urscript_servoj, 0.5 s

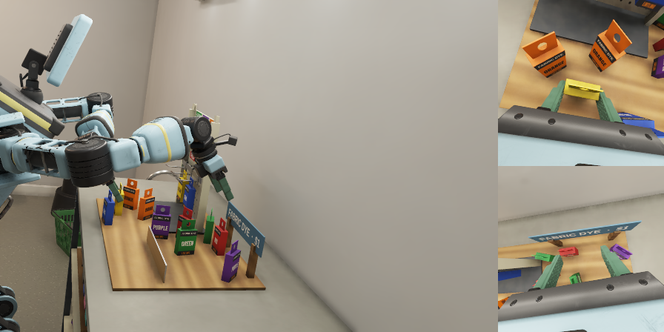R joints 138 67 -91 89 -98 75 25, 618 -469 1064, 56 -3 -83, -4 -100 1, 72. L joints 135 4 -104 119 -117 83 112, 428 -56 914, 57 -9 -82, -15 -99 0, 56. Torso joints 366. Base. Camera -9 -1672 1420, 49 85 -19, 87 -46 17
servoj([2.4160, 1.1772, -1.5825, 1.5547, -1.7025, 1.3146, 0.4317]) # right
rq_move(88) # right
servoj([2.3586, 0.0637, -1.8119, 2.0822, -2.0363, 1.4432, 1.9507]) # left
rq_move(126) # left
set_torso([0.366])
set_base([0.000, 0.000, 0.0000])

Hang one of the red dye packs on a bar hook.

servoj([2.4087, 1.1594, -1.5827, 1.5501, -1.7089, 1.3094, 0.4464]) # right
servoj([2.3961, 0.0800, -1.7555, 2.0821, -1.9738, 1.4649, 1.9132]) # left
rq_move(133) # left
